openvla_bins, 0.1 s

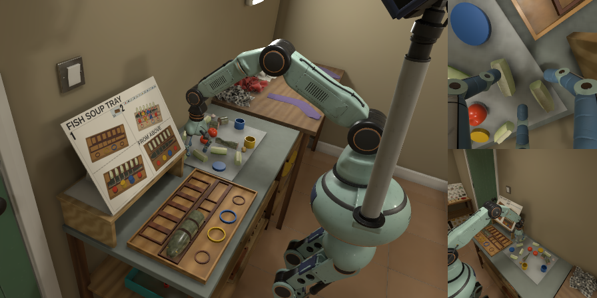R -125 -1 1421, -11 82 57, -99 -8 -6, 69, tips 0 -43 146, 37 21 146, -36 21 146. Base. Camera 885, 11 -82 -56

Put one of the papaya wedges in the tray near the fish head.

111 124 136 128 127 128 124 128 128 128 128 128 128 128 128 128 128 128 128
